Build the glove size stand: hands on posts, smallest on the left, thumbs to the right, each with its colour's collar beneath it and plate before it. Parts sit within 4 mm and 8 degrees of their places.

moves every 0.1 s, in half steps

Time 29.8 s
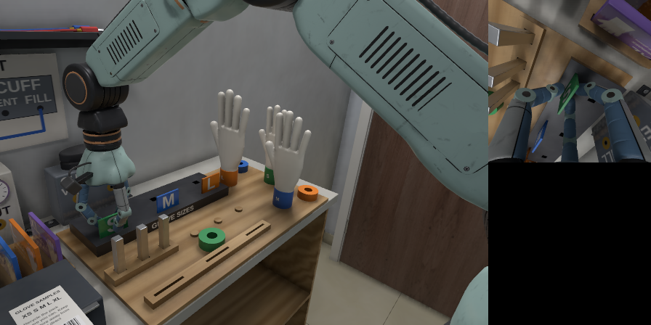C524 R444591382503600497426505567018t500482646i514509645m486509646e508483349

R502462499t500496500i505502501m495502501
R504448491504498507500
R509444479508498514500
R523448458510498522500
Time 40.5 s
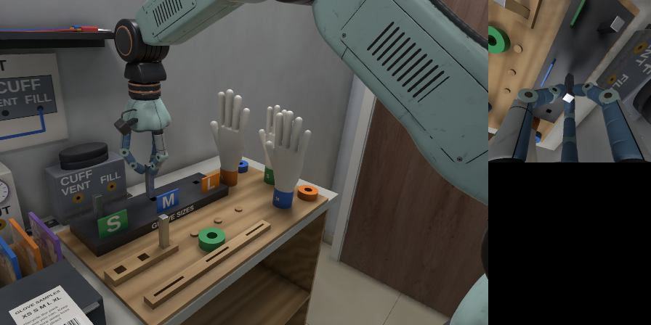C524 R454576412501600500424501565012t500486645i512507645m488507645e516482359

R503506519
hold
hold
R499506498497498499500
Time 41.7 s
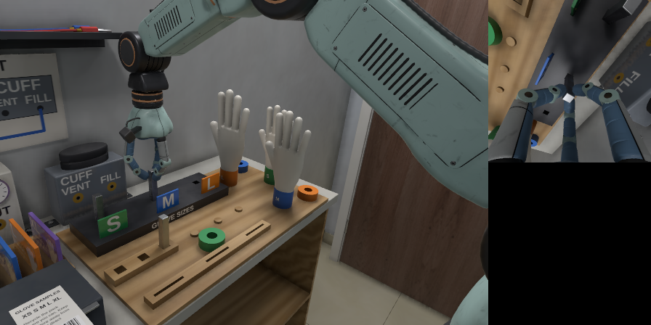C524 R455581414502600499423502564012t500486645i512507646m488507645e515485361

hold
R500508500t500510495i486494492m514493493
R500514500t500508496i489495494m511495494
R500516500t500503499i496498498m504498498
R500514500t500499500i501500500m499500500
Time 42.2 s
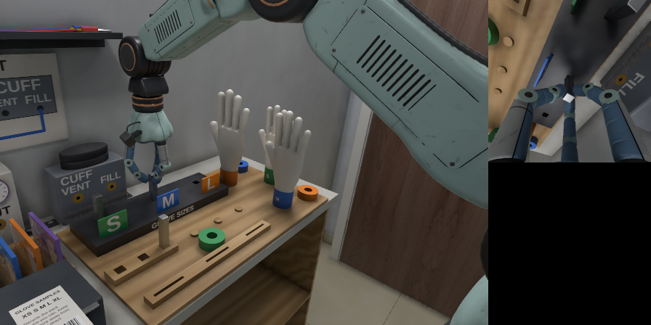C524 R455583414502600499423502564012t500486645i512507646m488507645e514486362

R500508500t500497500i503501500m497501500
R500504500t500496500i503501500m497501500
hold
Ri503502500m498501500
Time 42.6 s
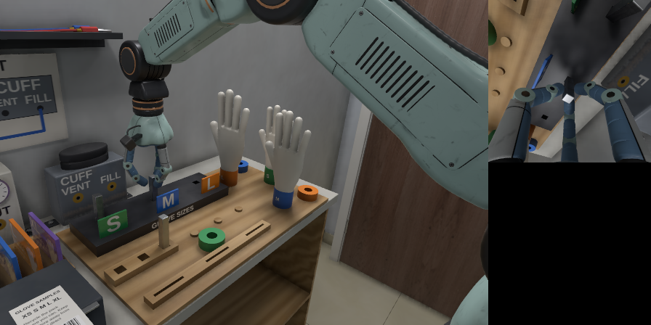C524 R455585414502600499423502564020t500481646i516509646m484509646e514487362

Rt500498500m498501500
Rt500498501i502502501m498502501
R500496500t500497501i502501501m498502501
R501476497
R509456491
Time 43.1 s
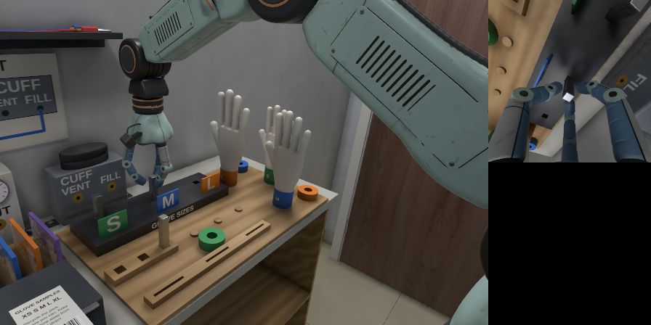C524 R455583414502600499423502564026t500479647i518510647m482511646e515485361

R524456464504500507500
R538468436508502514500m499500500
R539480413511502519500
R531488401514500522500
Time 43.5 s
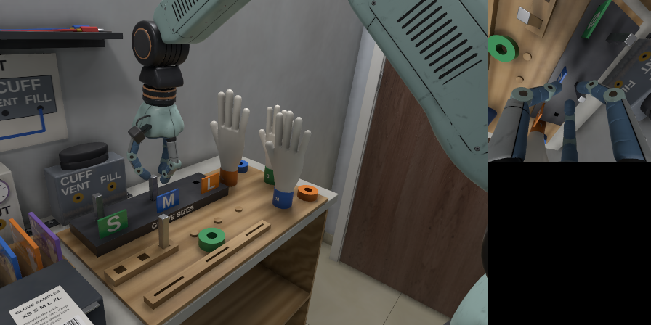C524 R461575401492600504424491564027t500478647i518510647m481511646e525468350

R527496399514500522500
R529502402511500521500
R531510419510500518500
R529516441508500514500
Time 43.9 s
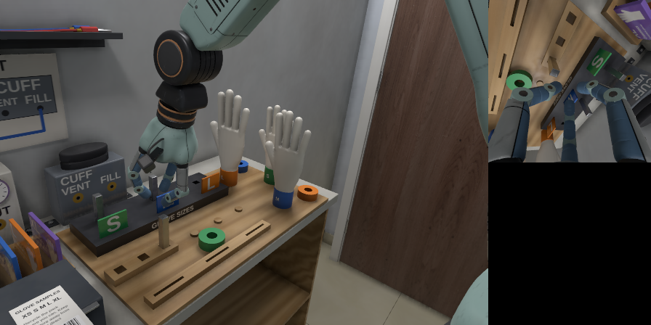C524 R467575381476596515427472562027t500478647i518510647m481511646e536456336

R515512469505500509500
R504504491
hold
hold
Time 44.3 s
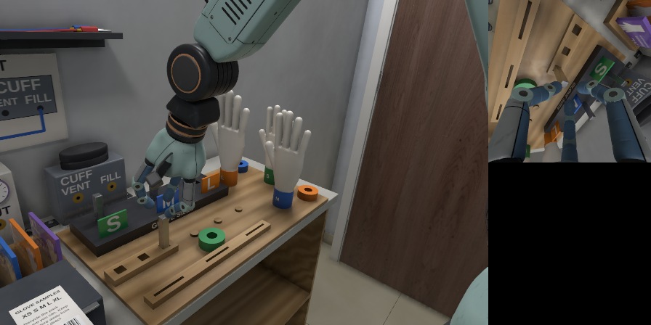C524 R469576377472595517428468561027t500478647i518510647m481511646e539454334

R498506501495500491500
R496512502491500484500
R495518503487500480500
R496518502485500476500t500504500i497498500m504498500
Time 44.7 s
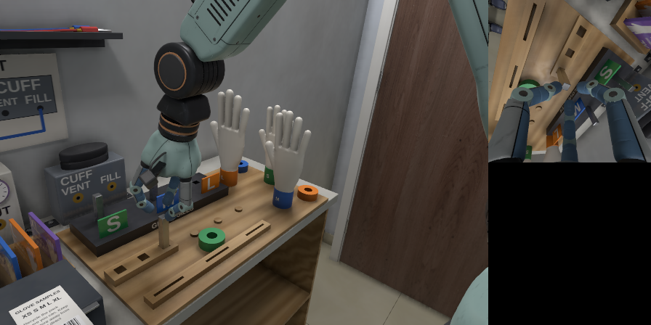C524 R469579377482598511425479563027t500478647i518510647m481511646e534457337

R498520501484500475500t500504498i495497498m504498498
R496520500487500475500t500504500i497498500m503498500
R496520502490500482500t500504499i495497498m505497498
R498520501494500489500t500501501i500500501m501500501
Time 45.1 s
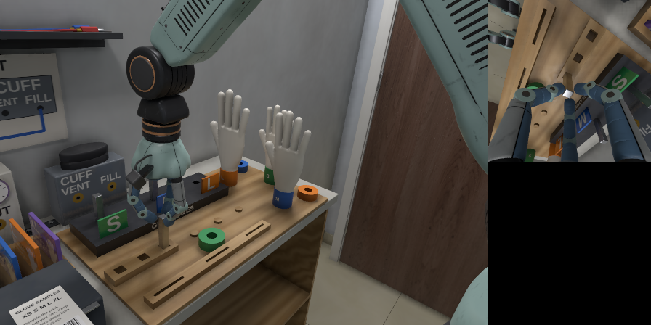C524 R468583377499600501423498564018t500483646i514508646m485508646e526463342

R500514500497500495500t500503499i495497498m505498498
Rt500499501i502501501m499501501
R500500500
Rt500501500i499500500m500499500
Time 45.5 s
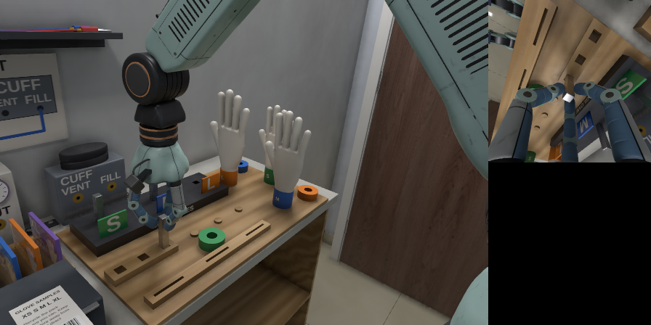C524 R469585377501600500423501564017t500483647i514508646m486508646e524465343

Rt500507497i491495496m507496496
Rt500512494i485492492m514492492
Rt500501500i499500500m501500500
Rt500505498i494497497m506497497
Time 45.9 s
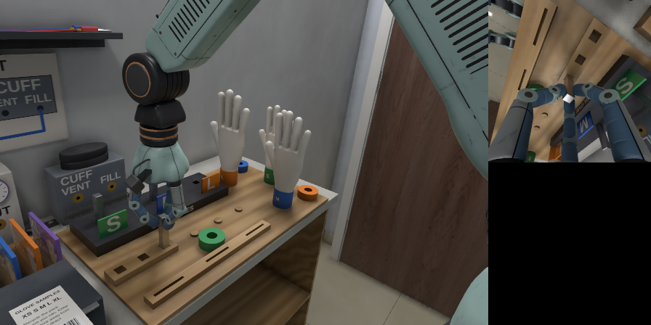C524 R469585377501600500423501564013t500485646i512507645m487507645e525465342

Rt500509496i489493494m512493494
R500496500t500512494i486492491m515492491
R500478500
R502462504m514492492
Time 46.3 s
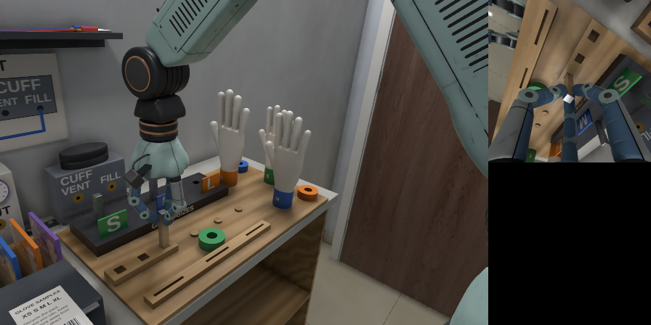C524 R468582377501600500423501564011t500486645i511506645m487507645e525464342

R513466527
R519478556
R523484581
R523486597
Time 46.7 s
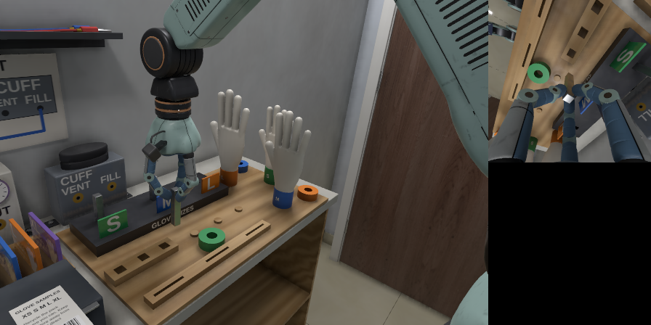C524 R473577391501600500424501564011t500486646i511506645m487507645e528463345

R516488605
R509492604
R503494606
R499494607
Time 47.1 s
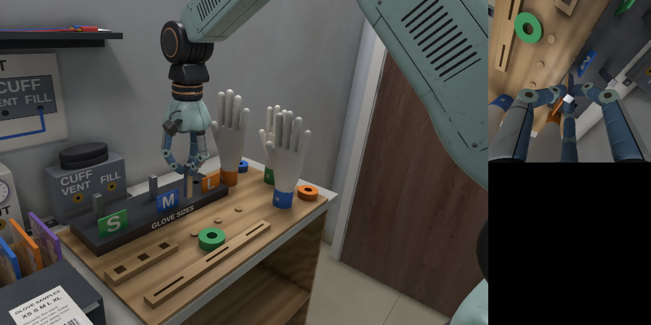C524 R474575414501600499424501564011t500486646i511506645m487507645e527470356

R498496606502502499500
R499500603
R501508586
R503516564501500502500i487494493
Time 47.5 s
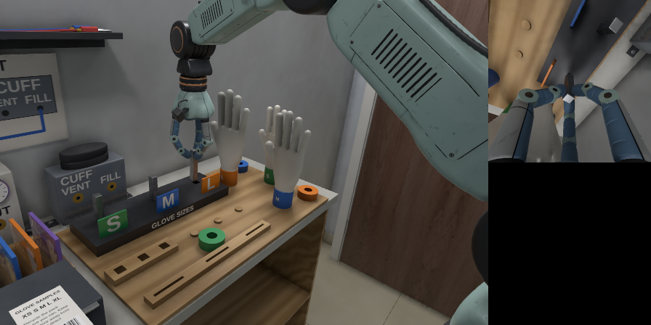C524 R475576435502600499424502565011t500486646i511506645m487507645e525483369

R503512535
hold
hold
hold
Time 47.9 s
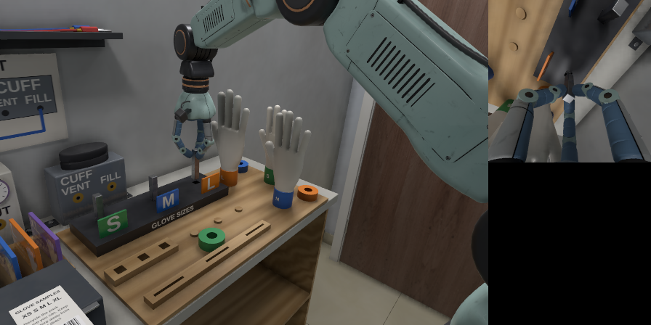C524 R475577438501600499424501565011t500486645i511506645m487507645e524486372

R501504497503498501500
R504508495504498500500
R503510496
R501510497
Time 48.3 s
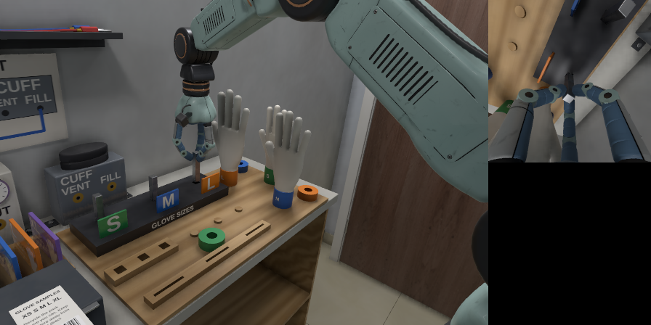C524 R475579437501600502423500564011t500486645i511506645m487507645e524485371

R500512500
R500512500
R500508500
R500504500
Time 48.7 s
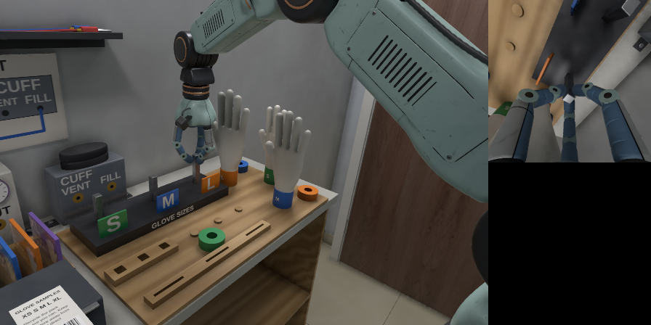C524 R475580437501600502423500564011t500486645i511506645m487507645e524486371

hold
hold
R500512500
R500518500t500507496i489496494m511494494
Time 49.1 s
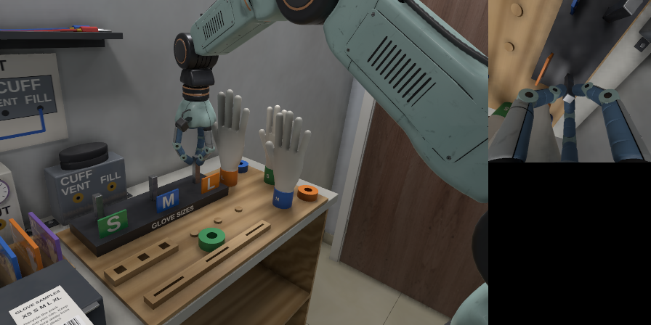C524 R475582437501600502423500564011t500486645i512506645m487507645e524486371

R500518500t500503499i496499498m504498498
R500514500t500499500i501501500m499500500
R500510500t500497500i502502500m497501500
Rt500496500i503502500m497501500
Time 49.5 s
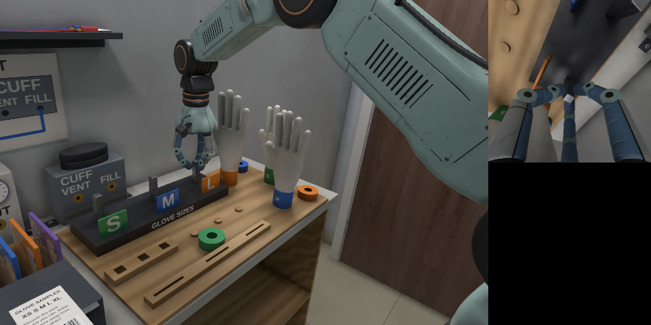C524 R475585437501600502423500564016t500484646i514508646m485508645e524487372

R500502500
Rt500498500i503501500m499501500
Rt500498501i503501501m499501501
Rt500497501i503502501m498501501
R500494500t500492501i506504501m494504501
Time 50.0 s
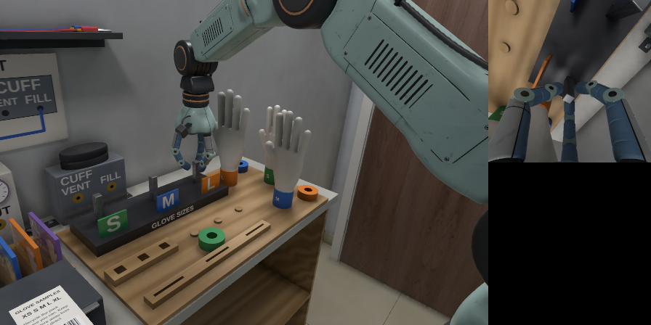C524 R475585437501600502424500564023t500480646i517509646m483509646e524487372

R500468500501502502500t500481500i516510500m484510500
R501436497504504503500i515509500m484509500
R504412495508510502500
R510400493511514503500t500496500
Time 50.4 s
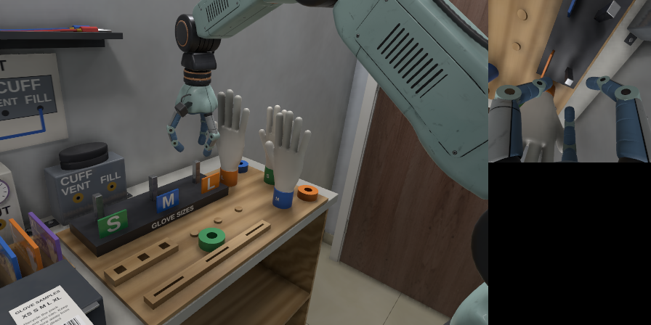C524 R476569437499600506427495568059t500462646i532519646m467519646e526481368

R513396491512514505500
R519398489511514503500
R533400489509514504500
R544406490509510504500
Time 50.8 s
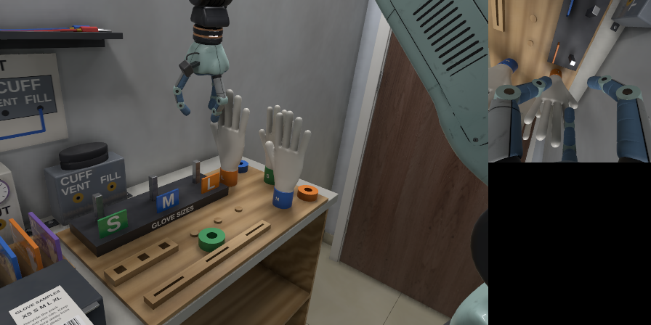C524 R481547435497599514435487575061t500461647i533519646m466519646e534468359

R560416493505506502500
R574428494
R586448499
R597468502
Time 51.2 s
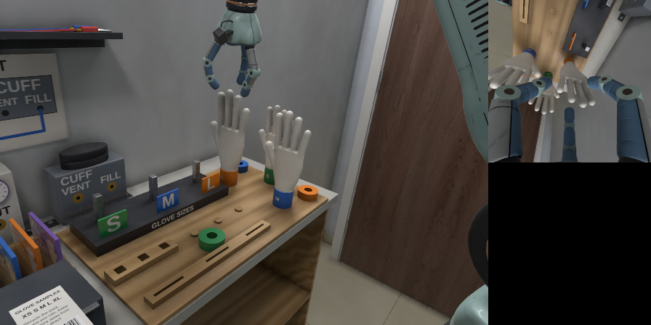C524 R498533434496599516436485576061t500461647i533519646m466519646e544458350

R602490508
R603506510
R600522512
R598534513
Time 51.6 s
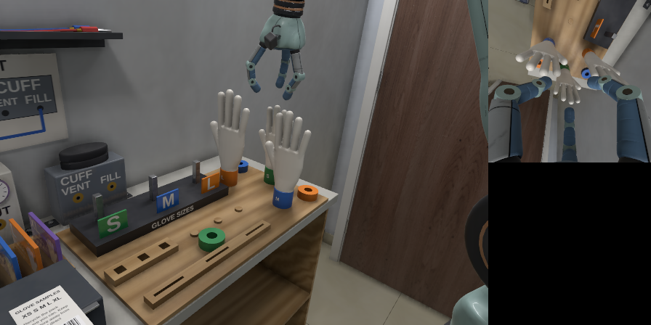C524 R521535436496599516436485576061t500461647i533519646m466519646e553454346

R594546515
R588552516
R583560514
R577570513
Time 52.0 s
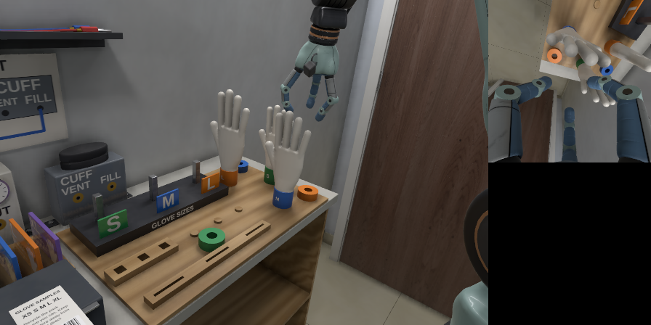C524 R541548439496599516436486576061t500461647i533519646m466519646e557453348

R568578513
R561586512
R547594506
R529598503502500499500
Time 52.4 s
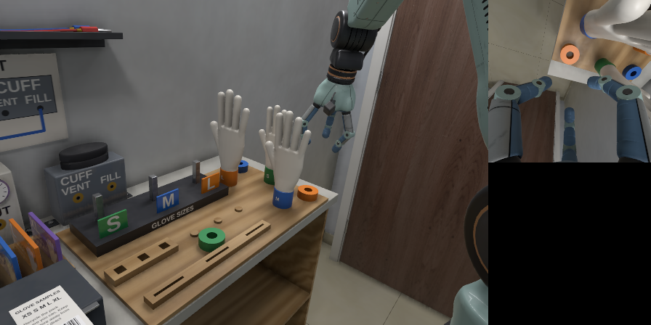C524 R552565441496599515436486576061t500461647i533519646m466519646e560457356

R505600497
R484596491
R471578488
R468558488
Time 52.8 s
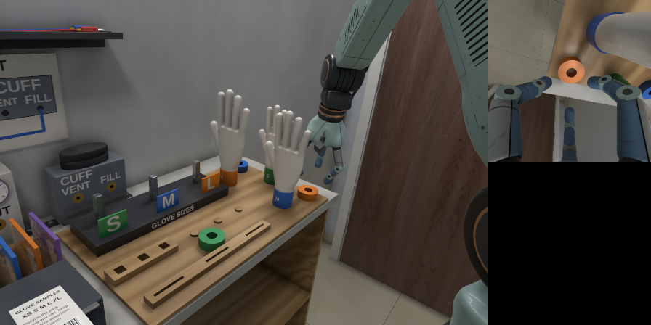C524 R549587439497599516436486576061t500461647i533519646m466519646e557463365

R482530492
R494510497
R500500500
hold
hold
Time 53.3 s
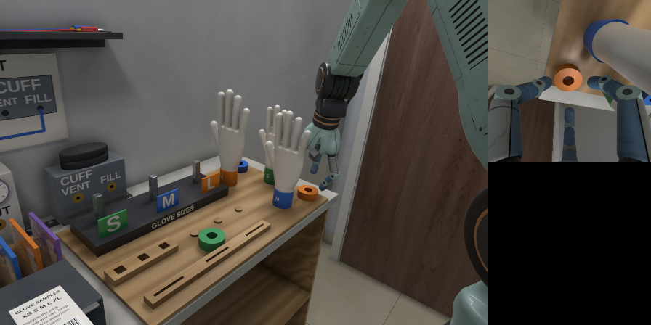C524 R547589438496599516436485575061t500461647i533519646m466519646e556465367

hold
R500516500497500506500
R500532500493500513500
R500538500494500515500t500504499i495497499m505498499
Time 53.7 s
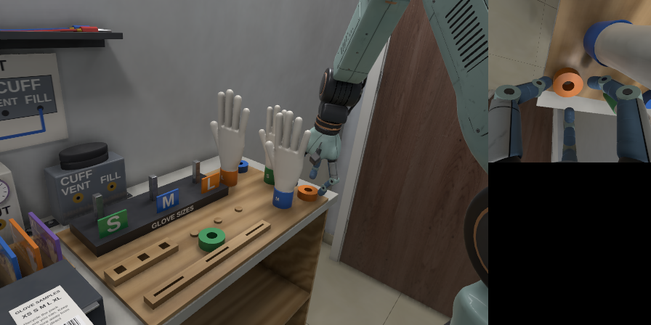C524 R547594438491599513437484576061t500461647i533519646m466519646e557467369

R500536500495498512500t500503500i498499500m503499500
R500524500t500504499i496497499m504498499
Rt500499501i501500501m499500501
R499500498t500500501i500500501m500500501
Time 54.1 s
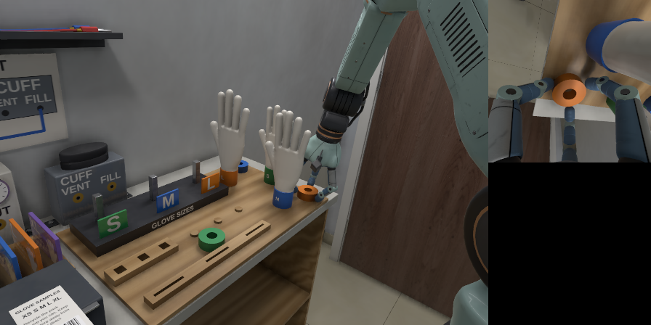C524 R547598438487598511437483576055t500464646i531517646m469518646e558470373

Rt500504501i497498501m503498501
hold
Rt500506500i495497500m505497500
Rt500506500i495497500m505497500
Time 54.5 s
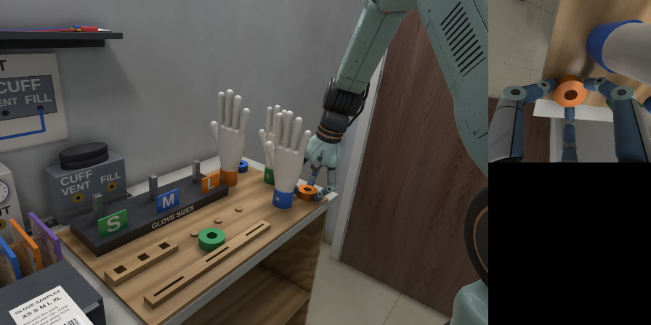C524 R547598438487598511437483576047t500469647i528516647m472516647e558469373

Rt500501500i499500500m505497500
Rt500504498i495497498m504498498
Rt500508497i490494496m509495496
Rt500512496i485491494m513493495
R500494500
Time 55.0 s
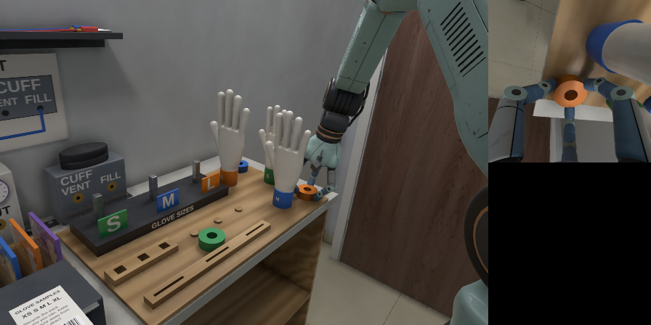C524 R547598438487598511437483576045t500470647i527516647m474515646e558469373

R502466499
R503434496
R507408492
R513398486498504501500
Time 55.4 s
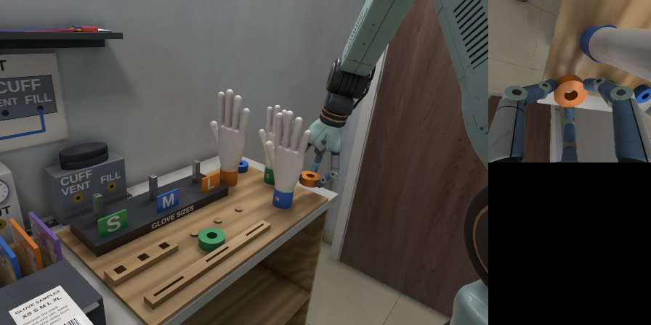C524 R548588437487598511437483576044t500470647i527515647m474515646e559463366

R517394477498514501500
R520396469500524500500
R518400458500528500500
R513406449498530501500
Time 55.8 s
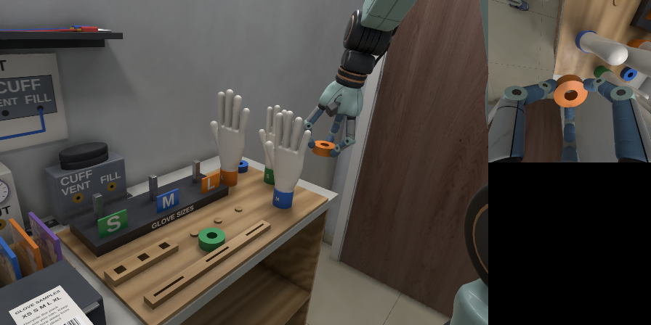C524 R551564432488598513447482583044t500470647i527515647m474515646e561453348

R499414439498532501500
R480426434499532498500
R448448437499532498500
R420472445498532501500
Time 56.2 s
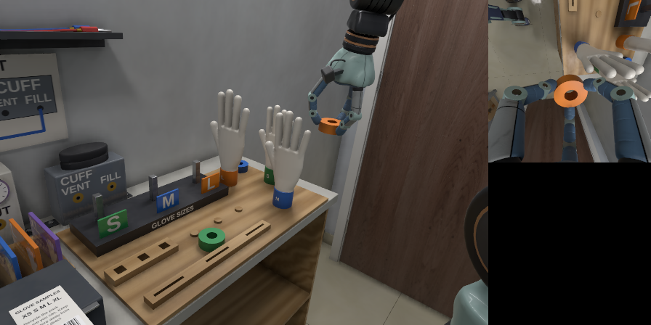C524 R549546419492598516469482593044t500470647i527515647m474515646e562447328

R403494464498530501500
R395510482498530501500
R394522498499532503500
R396530509499532503500
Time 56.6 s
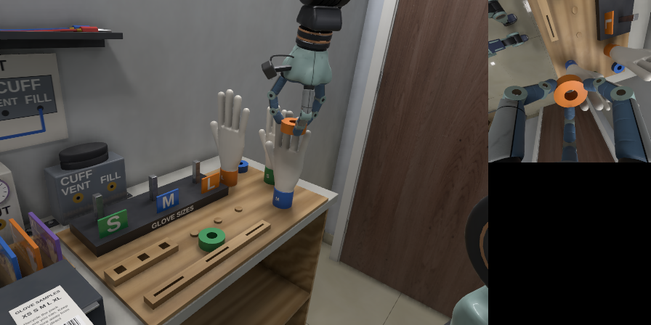C524 R528546412496598517491482598044t500470647i527515647m474515646e559447328

R396534518498532501500
R400538525499532503500
R402542533499532503500
R406544540499530503500
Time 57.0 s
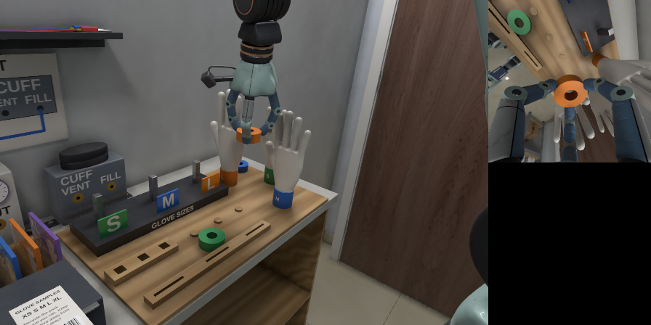C524 R505554416500598518516483597044t500470647i527515647m474515646e547454342

R411548546501526502500
R416550550501522502500
R421552556501514502500
R430554559
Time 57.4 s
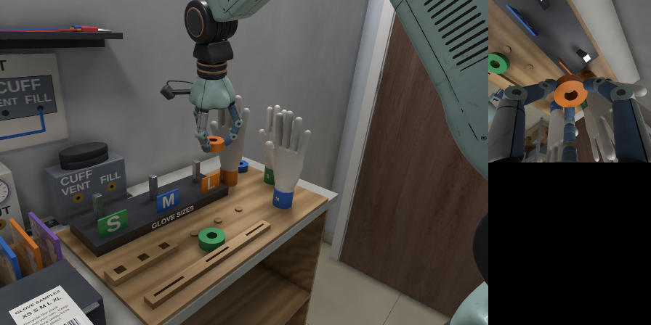C524 R484566428504598517534483592044t500470647i527515647m474515646e533467356

R447554554i487491495m513495496
R466546541
R485526522
R497508506
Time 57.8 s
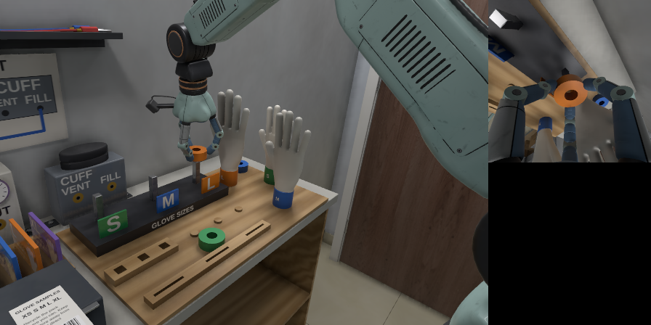C524 R476575437504598517535483592044t500470647i527515647m475515646e525478364

R501500502
hold
hold
hold
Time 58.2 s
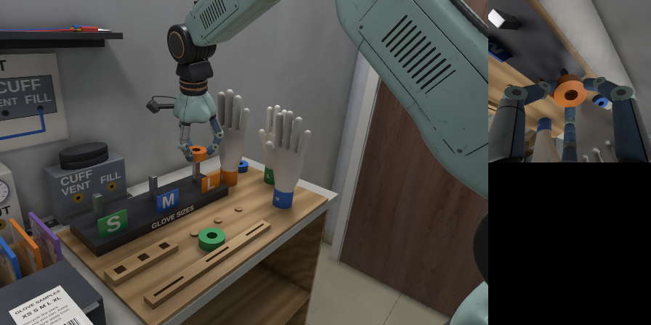C524 R476575437503598517534483592044t500470647i527515647m475515646e525478364

R498512501495500496500
R498526501492500493500
R498536501494500494500
R498538501i486492495m512493495
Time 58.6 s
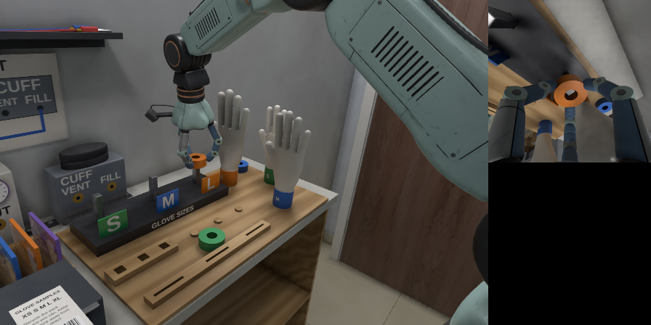C524 R475580437507599514534485593044t500470647i527515647m475515646e523482367

R500542500
R500546500t500508498i489494497m509495497
R500540500t500503499i496498499m503499499
R500530500t500499500i501500500m499501500
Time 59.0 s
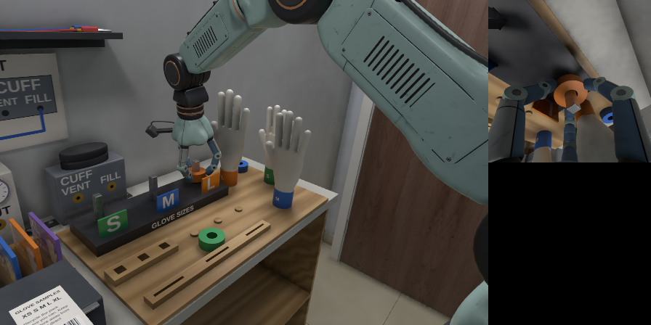C524 R475590437507599514534485593045t500470647i528516647m474515646e521486369

R500520500t500497500i503501500m498502500
R500510500t500495500i504502500m496503500
Rt500493500i505503500m495503500
Rt500496500i503502500m496502500
